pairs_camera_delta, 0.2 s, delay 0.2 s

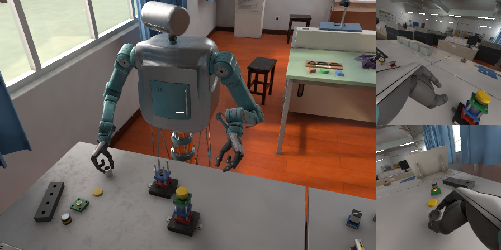R -378 205 1395, 56 80 -23, -75 38 -54, 16, tips 15 25 124, 16 68 125, 6 44 71. L 128 156 1122, -61 79 -4, -59 -43 69, 11, tips 15 -28 124, 15 -66 125, 6 -44 74. Base. Camera 1770, -4 -83 -55

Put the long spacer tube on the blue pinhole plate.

R: position x=-1 y=-27 z=-18 rotation rx=-0.1 ry=+0.0 rz=+0.0 grip=-15 thumb thumb_x=+1 thumb_y=+17 thumb_z=-4 index index_x=+2 index_y=-17 index_z=-5 middle middle_x=+0 middle_y=+0 middle_z=-4 | L: position x=+0 y=+0 z=+0 grip=+1 thumb thumb_x=+0 thumb_y=+0 thumb_z=+0 index index_x=+0 index_y=+0 index_z=+0 middle middle_x=+0 middle_y=+0 middle_z=+0 | base forward=+0 left=+0 turn_left=+0.0
